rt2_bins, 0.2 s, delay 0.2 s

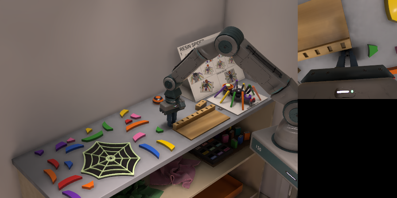R 391 -436 15, 0 0 -100, 99 12 0, 13. Base. Camera 1200 1038 1108, -37 -79 -50, -91 42 0

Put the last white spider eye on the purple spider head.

0 127 128 147 128 128 127 255 128 128 128
